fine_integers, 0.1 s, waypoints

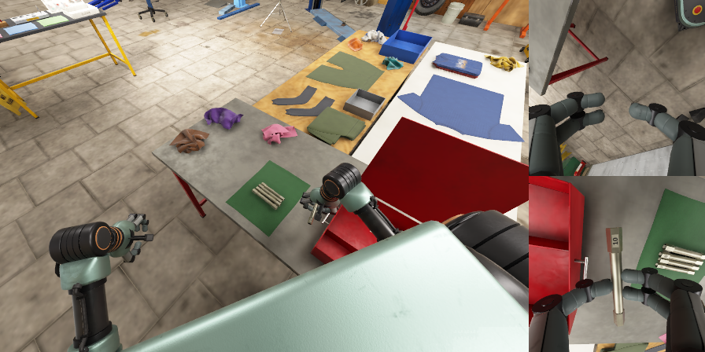R 354 -304 1007, 16 0 -99, 69 72 11, 10, tips 0 -13 129, 12 13 131, -12 13 131. L 442 267 1042, 37 0 -93, -87 34 -35, 27, tips 0 23 130, 12 -22 131, -12 -22 131. Base. Head -20 54. Camera 123 -25 1648, 54 -20 -81, -34 -94 0
35356,-30420,100651,11303,27732,910,966,0,-1342,12862,1152,1319,13106,-1151,1348,13068,44189,26655,104226,-16110,23066,-3163,2740,0,2278,12950,1152,-2170,13090,-1152,-2173,13091,0,0,0,-3521,9496

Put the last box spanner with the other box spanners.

35352,-30448,100677,11211,27748,925,0,0,-1029,12639,1151,1119,13005,-1152,1057,12897,44176,26649,104219,-16104,23058,-3158,2760,0,2200,12964,1152,-2180,13082,-1151,-2183,13083,4647,1619,-107,-3689,9460
